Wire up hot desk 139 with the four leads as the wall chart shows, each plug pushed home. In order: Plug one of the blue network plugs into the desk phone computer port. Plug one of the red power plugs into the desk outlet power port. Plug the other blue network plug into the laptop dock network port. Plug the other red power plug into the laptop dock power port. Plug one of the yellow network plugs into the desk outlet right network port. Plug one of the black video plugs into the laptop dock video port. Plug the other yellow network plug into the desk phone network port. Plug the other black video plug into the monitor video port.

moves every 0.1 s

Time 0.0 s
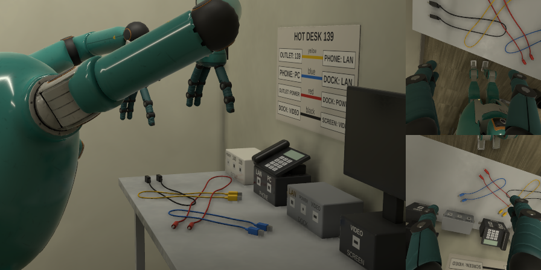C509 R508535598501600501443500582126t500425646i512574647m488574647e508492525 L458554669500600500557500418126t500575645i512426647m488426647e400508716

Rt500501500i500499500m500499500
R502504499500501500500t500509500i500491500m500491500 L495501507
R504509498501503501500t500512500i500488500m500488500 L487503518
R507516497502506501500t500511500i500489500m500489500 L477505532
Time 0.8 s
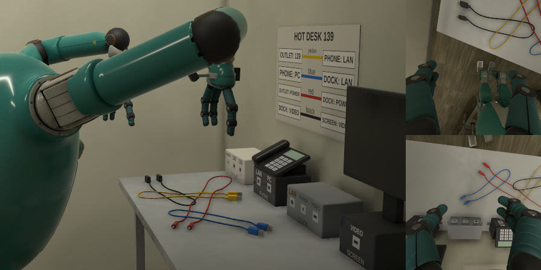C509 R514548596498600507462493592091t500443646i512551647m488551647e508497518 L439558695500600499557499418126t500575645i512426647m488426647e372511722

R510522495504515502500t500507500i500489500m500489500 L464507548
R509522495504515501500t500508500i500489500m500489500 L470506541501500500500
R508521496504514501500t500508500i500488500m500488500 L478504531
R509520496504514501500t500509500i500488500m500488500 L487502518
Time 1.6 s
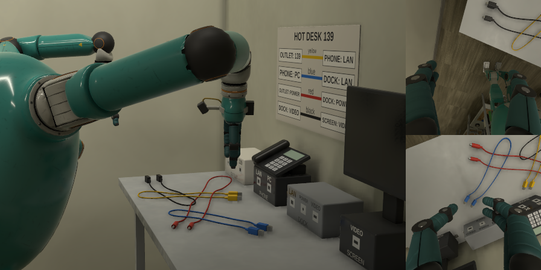C509 R521566592501598520504480598041t500464646i512523647m488523647e505504508 L427561712500600500557500418126t500575645i512426647m488426647e352509719

R508519496505515500500t500512500i500494500m500494500
R508519496505514499500t500513500i500494500m500494500
R508519496504514499500t500513500
R508520496504514499500t500504499i500495499m500495499
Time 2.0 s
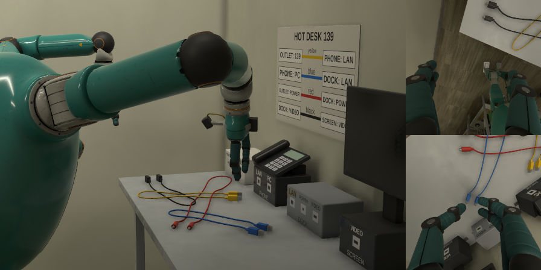C509 R525573591506597525522474594021t500478646i512516647m488516647e504507504 L427561712500600500557500418126t500575645i512426647m488426647e352509719

R508521495504514499500t500515494i500487495m500487495
R509521495504515498500t500505499i500497499m500497499
R509522496504515498500t500514496i500492497m500492497
R509524495504514498500t500497502i500506502m500506502e499502498
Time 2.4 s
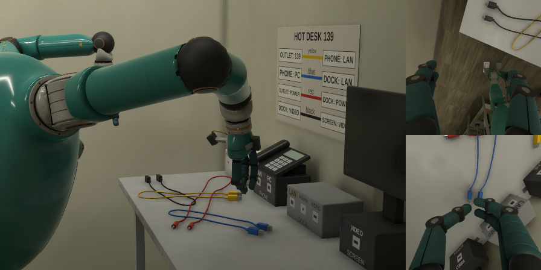C509 R529584589515594529544467584000t500490643i512508644m488508644e503509502 L427561712500600500557500418126t500575645i512426647m488426647e352509719

R510525495504513498500t500496502
R511524495504511498500t500494503
R511525495502509498500
R509522496501506499500
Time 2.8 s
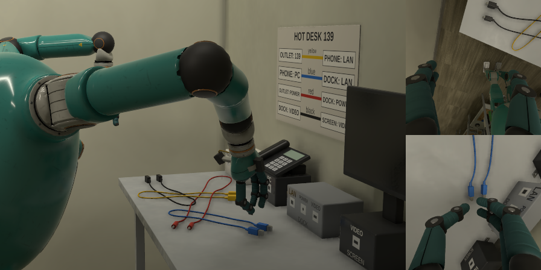C509 R534595587522593530555462575012t500484645i512514646m488514646e504510502 L427561712500600500557500418126t500575645i512426647m488426647e352509719

R507516497501503499500
R504509498
hold
hold
R499501500
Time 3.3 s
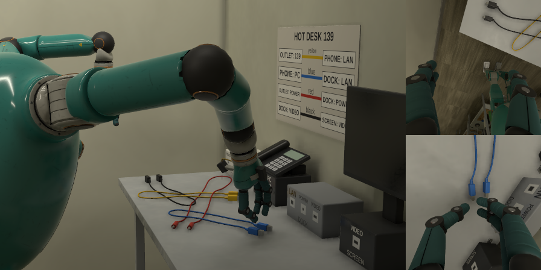C509 R536598586523592531556461573012t500484646i512514646m488514646e504512503 L427561712500600500557500418126t500575645i512426647m488426647e352509719

R494506504
R488512507
R487516508
R489517507
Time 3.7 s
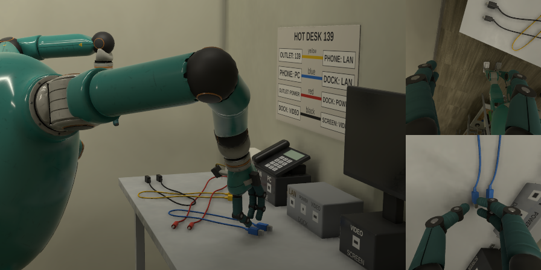C509 R532602588523592531556461574012t500484646i512514646m488514646e507513505 L427561712500600500557500418126t500575645i512426647m488426647e352509719

R494514505500500501500
R499508503
R502505503
R503503503499500500500
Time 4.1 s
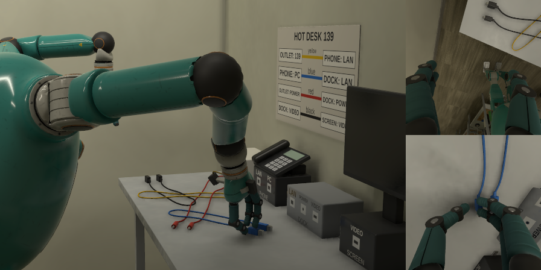C509 R530607590523592531556462574012t500484646i512514646m488514646e509515508 L427561712500600500557500418126t500575645i512426647m488426647e352509719

R503503503
R503503504
R503504505499500501500i500501501
R504505505497500503500m500502501
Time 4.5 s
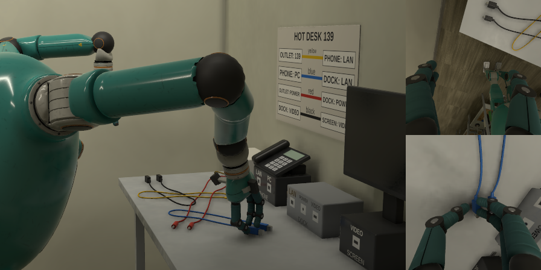C509 R532607591523593530556462574012t500484646i512513646m488513646e510516510 L427561712500600500557500418126t500575645i512426647m488426647e352509719

R504506504495500504500i500501501m500502502
R503506504494500504500e507497516
R503506503493500505500m500499501
R503505503492500506500
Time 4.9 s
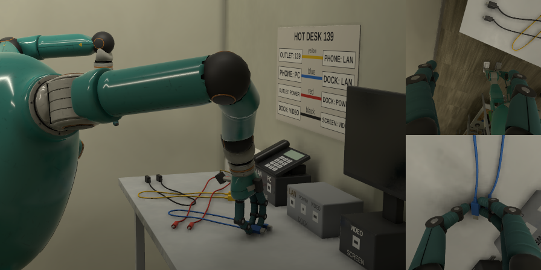C509 R533608594518595524558469576015t500484646i512516647m488517648e513515517 L427561712500600500557500418126t500575645i512426647m488426647e352509719

R504504503490500508500m500497499
R504503504488500509500i500498500m500497499
R504504504488500509500m500496499
R503503504489500508500t500499501i500498499m500497499
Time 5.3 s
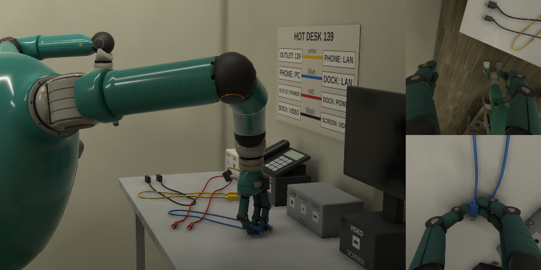C509 R534609595505600507561491579013t500485645i512515647m488515647e516516527 L427561712500600500557500418126t500575645i512426647m488426647e352509719

R502503503493500505500t500499501i500499499
Rt500499500i500494499
Ri500495500
Ri500499500
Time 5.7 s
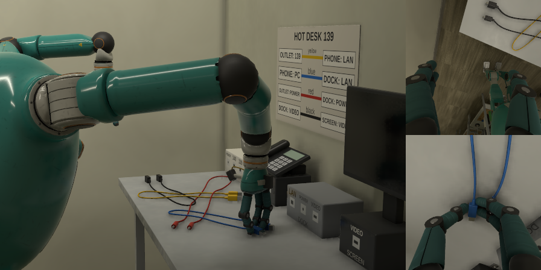C509 R535610596501600501561499579012t500483646i512512647m488513646e517517531 L427561712500600500557500418126t500575645i512426647m488426647e352509719

Rt500510497i500496498m500494498
Rt500519492i500490495m500488495
Rt500524488i500484492m500483492
R499499499i500483492
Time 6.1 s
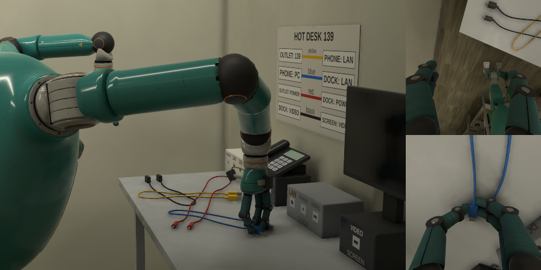C509 R535610596501600501561498579008t500486645i512511646m488512646e517517531 L427561712500600500557500418126t500575645i512426647m488426647e352509719

R499495499
R500487500i500484493
R500478501
R500475500
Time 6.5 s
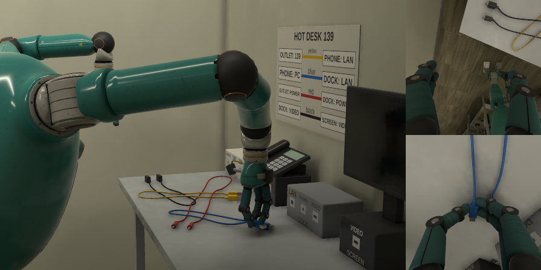C509 R535604596501600501561499579008t500487644i512511646m488512646e517514529 L427561712500600500557500418126t500575645i512426647m488426647e352509719

R501476500
R500484500
R500492500
hold
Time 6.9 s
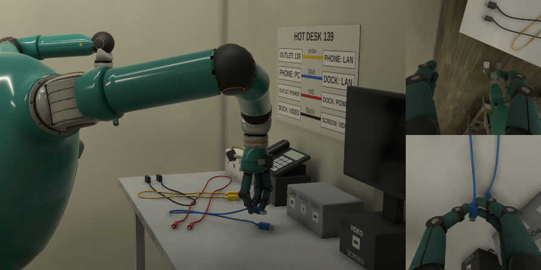C509 R535597596501600501561499579008t500487644i512511646m488512646e516512528 L427561712500600500557500418126t500575645i512426647m488426647e352509719

hold
hold
R490496505500497500500e500496504
R478491511500494500500e500493507
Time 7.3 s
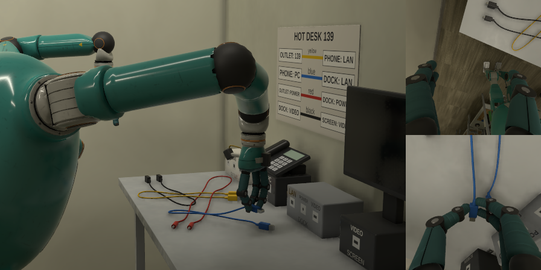C509 R533596596500600501559499580008t500487644i512511646m488512646e516511528 L427561712500600500557500418126t500575645i512426647m488426647e352509719

R466485519500491500500e500490510
R458481524500487500500e500488516
R455478526500484500500 L500500500
R455478528500482500500
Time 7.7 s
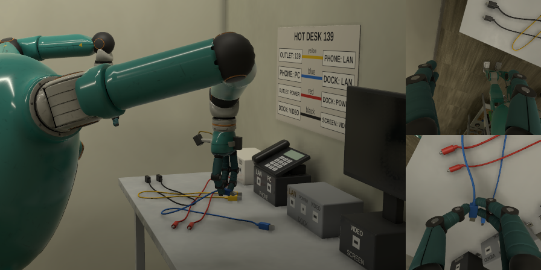C509 R514587608501600501541498591008t500487644i512511646m488512646e516507534 L427561712500600500557500418126t500575645i512426647m488426647e352510719

R456478530500480501500
R458479532499479501500
R460480534499478500500e497489542
R460481537500477501500e494489545
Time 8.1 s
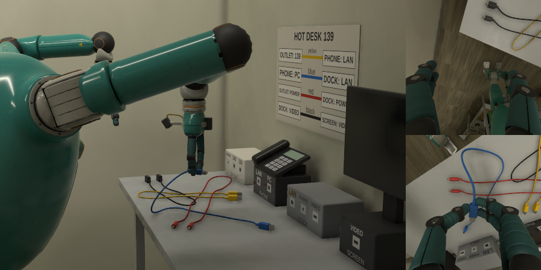C509 R498579620501600500513500599008t500487644i512511646m488512646e516502550 L427561712500600500557500418126t500575645i512426647m488426647e352509719

R462484539500477501500e492492546
R463489540500478501500e489495548
R465494544500479500500
R468502546500480500500
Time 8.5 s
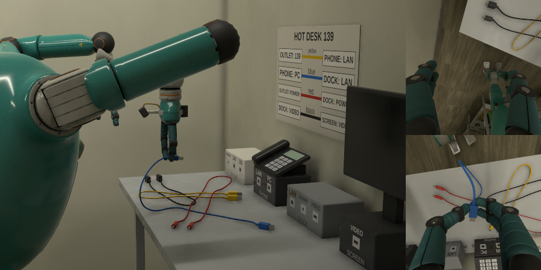C509 R480574641500600500476500597008t500487644i512511646m488512646e511500572 L427561712500600500557500418126t500575645i512426647m488426647e352509719

R472513546501481500500
R477524544501482500500
R483535539501484500500e483524540
R489544531501487500500e485527533
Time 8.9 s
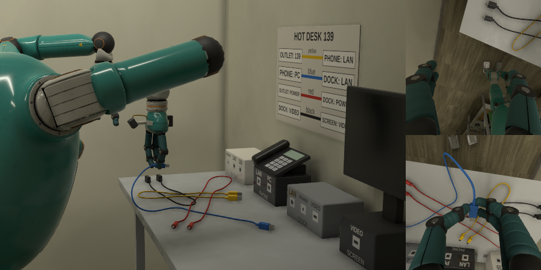C509 R471586659500600500452500588008t500487644i512511646m488512646e503508592 L427561712500600500557500418126t500575645i512426647m488426647e352509719

R495549517501493500500e492531521
R500551503e499529509
R504542493501499500500
R504530489
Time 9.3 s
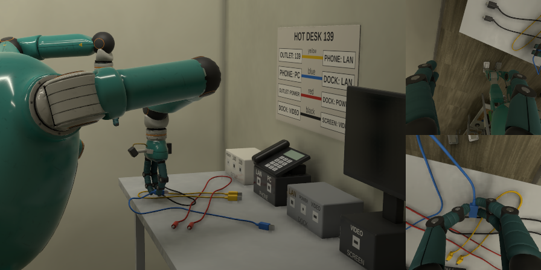C509 R471606660500600500448500585008t500487644i512511646m488512646e502520598 L427561712500600500557500418126t500575645i512426647m488426647e352509719

R503518491
R502511494
hold
R500501499
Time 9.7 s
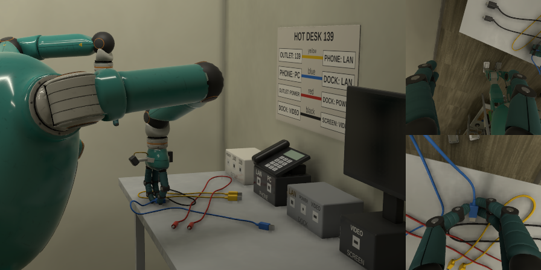C509 R471610658500600500448500585008t500487644i512511646m488512646e503523597 L427561712500600500557500418126t500575645i512426647m488426647e352509719

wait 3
Rt500519491i500486494m500485494
Rt500509496i500495497m500493497
Rt500497500i500504500m500503500
Rt500493501i500508500m500506500
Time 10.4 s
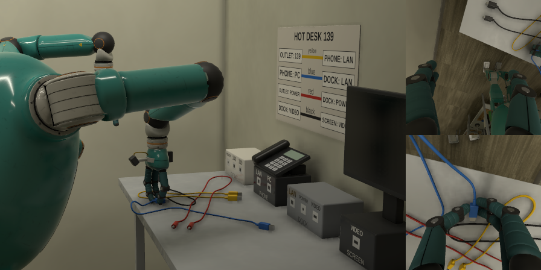C509 R471610658500600500448500585010t500486644i512513646m488514646e503523596 L427561712500600500557500418126t500575645i512426647m488426647e352509719

Rt500492501i500508501m500507500
hold
Rt500498500i500502500m500502500
hold
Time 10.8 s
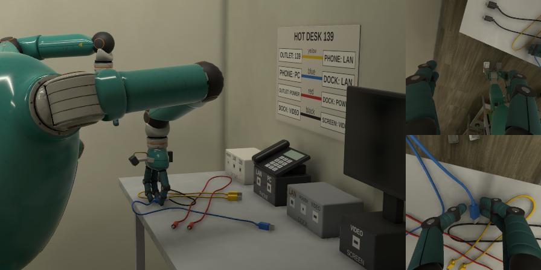C509 R471610658500600500448500585024t500479645i512520647m488520646e503523596 L427561712500600500557500418126t500575645i512426647m488426647e352509719

Rt500501500
hold
R499500501
R499499501
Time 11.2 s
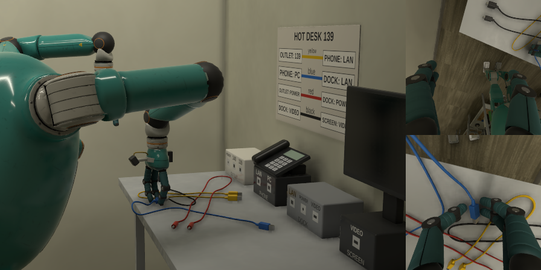C509 R471610658500600500448500585023t500480645i512520646m488520646e503523597 L427561712500600500557500418126t500575645i512426647m488426647e352509719

R498494499
R496486498
R495471499t500502500i500499500m500499500
R497453499t500509497i500494498m500493498e500472494
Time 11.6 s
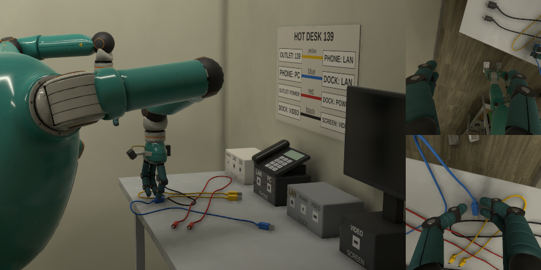C509 R470603658500600500448500585023t500480645i512520646m488520646e503519596 L427561712500600500557500418126t500575645i512426647m488426647e352509719

R501450500t500503500i500498500m500498500e499469493
R506461501t500510497i500492498m500492498
R506477502t500500501i500500501m500500501
R503491501t500496501i500502501m500502501
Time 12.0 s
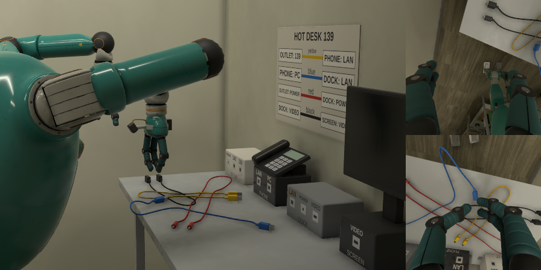C509 R471587658500600501448500585010t500488643i512514645m488514645e503509593 L427561712500600500557500418126t500575645i512426647m488426647e352509719

Rt500493502
R501500500
hold
B502502496
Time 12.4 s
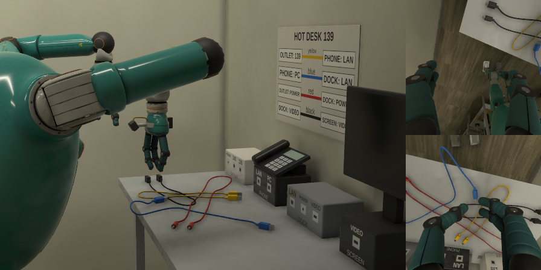C509 R471585658500600500448500585018t500482645i512517646m488517646e504509593 L427561712500600500557500418126t500575645i512426647m488426647e352509719

B508507486
R500501501 B518515472
B527522458
B533526448
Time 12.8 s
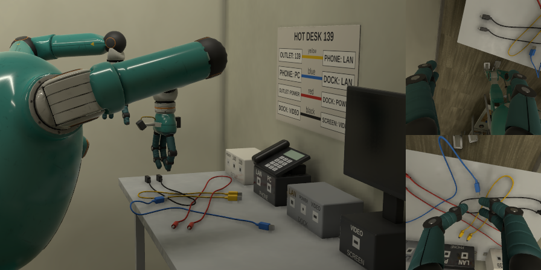C509 R477585659500600501453499588019t500482645i512517646m488517646e506509592 L436560716501600501552500415126t500575645i512426647m488426647e365509730

B536529443
B537529442
B535527445
B530524452
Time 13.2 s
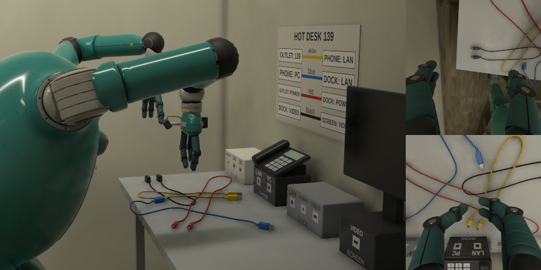C509 R497585662500600500471500596019t500482645i512517646m488517646e513509591 L468561726500600500535500406126t500575645i512426647m488426647e397509751

B522518463
B514511477
B505504491
hold
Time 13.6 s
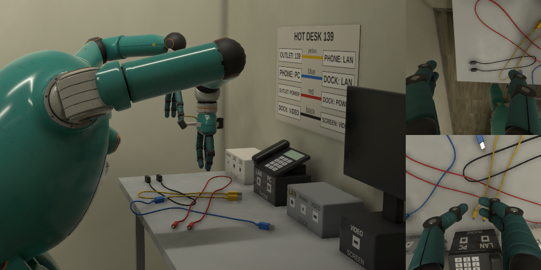C509 R506586662500600500478500598019t500482645i512517646m488517646e515509590 L482561728500600500527500404126t500575645i512426647m488426647e413509758

hold
hold
hold
hold
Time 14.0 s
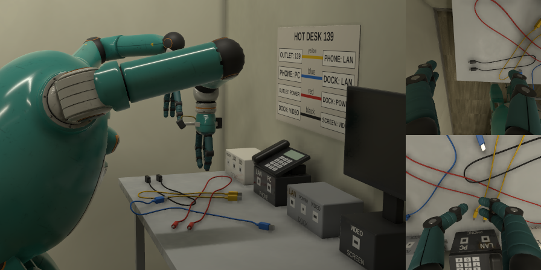C509 R505585662500600500478500598019t500482645i512517646m488517646e515509590 L481561727500600500527500404126t500575645i512426647m488426647e412509758

hold
R501500498m500499500
R508501489499503500500t500502500i500499500
R516502478497507500500t500509497i500493498m500493498
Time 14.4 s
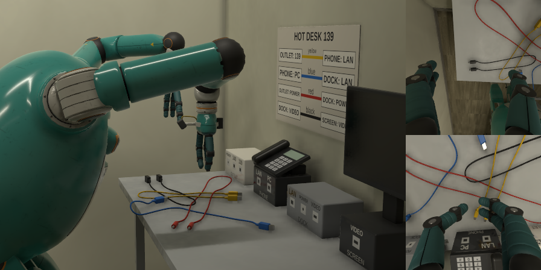C509 R507586660500600500480500598018t500482645i512517646m488517646e516509588 L481561728500600500527500404126t500575645i512426647m488426647e412509758

R525502467494512499500t500502500i500499500m500498500
R531502458492517499500t500509497i500493498m500492498e504495475
R533503455490521500500t500498502i500501501m500501501e503495475
R534503455489523500500t500504499i500496499m500497499
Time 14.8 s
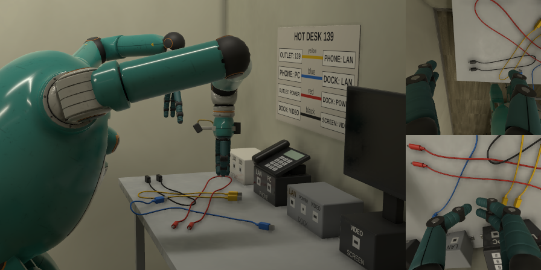C509 R519587643499599489504511599006t500489644i512512645m488511645e517508577 L481561727500600500527500404126t500575645i512426647m488426647e412509758

R534505455489524501500t500495502i500502501m500503501
R534506455489524502500i500502501
R535508455489524503500t500496501e502506485
R534510455490523504500
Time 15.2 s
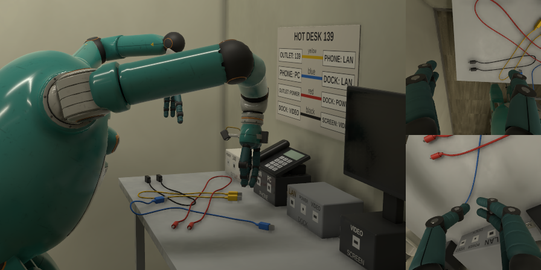C509 R534589622489596475538527588012t500485645i512514646m488514646e518510569 L481561727500600500527500404126t500575645i512426647m488426647e412509758

R533513456491519504500
R532516458493516504500
R525516467496510502500
R516513478
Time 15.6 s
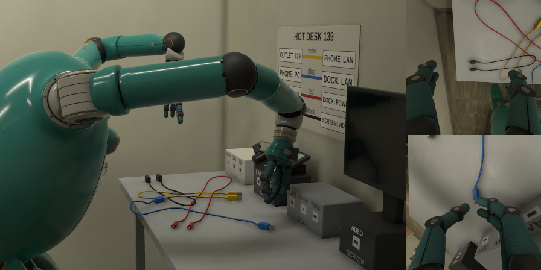C509 R547595604477592470556538574013t500484645i512514646m488514646e520517564 L481561727500600500527500404126t500575645i512426647m488426647e412509758

R507507490499500500500
hold
hold
hold
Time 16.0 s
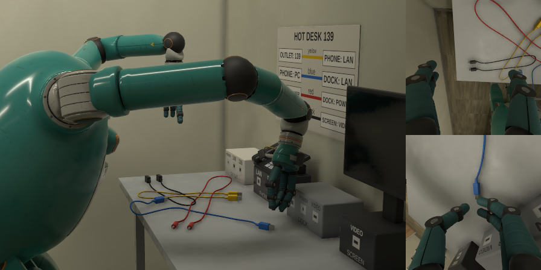C509 R548597602476592469556539573013t500484645i512514646m488514646e520519563 L481561727500600500527500404126t500575645i512426647m488426647e412509758

R495507507500498499500e500499506
R490515514501497499500
R489519515501497500500
R491520512500497500500
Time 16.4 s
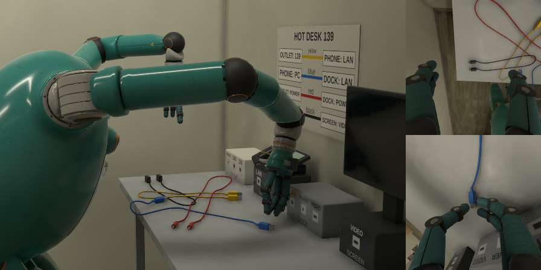C509 R545603606478593469554538575013t500484645i512514646m488514646e520520566 L481561727500600500527500404126t500575645i512426647m488426647e412509758

R495515506
R497509500
R498505497501500500500
R498504497
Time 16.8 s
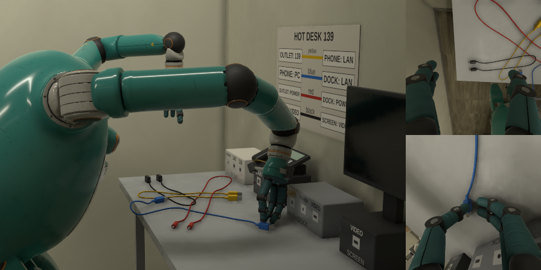C509 R543607607479593469552538576013t500484645i512514646m488514646e520523567 L481561727500600500527500404126t500575645i512426647m488426647e412509758

R497503497
R497503496
R497503495501500499500
R496504494503500498500
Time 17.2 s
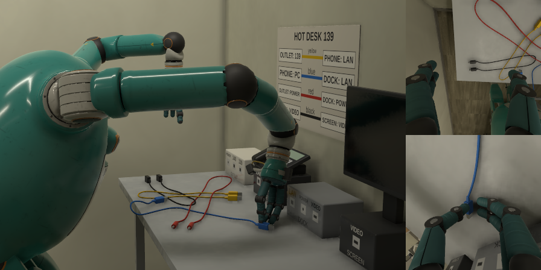C509 R543608606479593469552537577013t500484645i512514646m488514646e520522565 L481561727500600500527500404126t500575645i512426647m488426647e412509758

R496505493505500497500t500500501
R496506493506501496500
R496506493506501496500
R496507493508500495500e497494479
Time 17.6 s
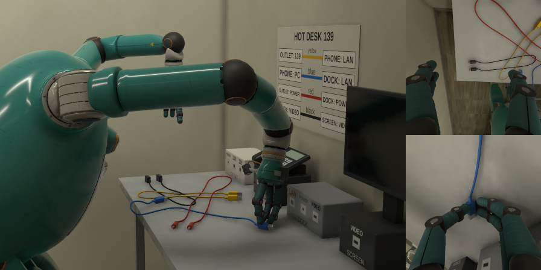C509 R541608604484596476555529579011t500486644i512514646m488514646e519520557 L481561727500600500527500404126t500575645i512426647m488426647e412509758

R496508494510500494500t500498502
R497507495513500492500
R498504495513500492500t500502500
R497503495511500493500
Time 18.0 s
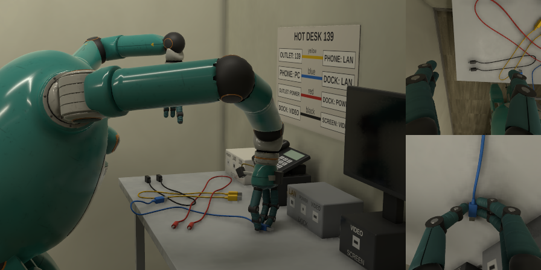C509 R540610602496600493556508582013t500483646i512514646m488514646e516517545 L481561727500600500527500404126t500575645i512426647m488426647e412509758

R498503497506500496500m500501501
R499503498502500499500i500501501m500501501
Rt500501500
Ri500497501
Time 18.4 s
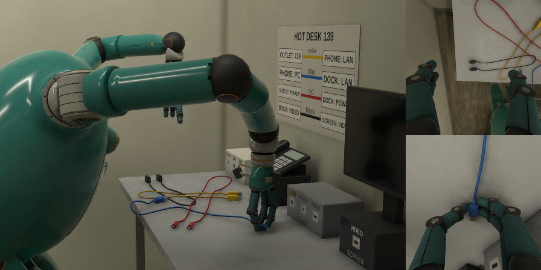C509 R539610602500600499557501582013t500484646i512514646m488514646e515517541 L481561727500600500527500404126t500575645i512426647m488426647e412509758

Ri500495500
Ri500495500
Rt500503499i500499500m500499500
Rt500511495i500493497m500493497
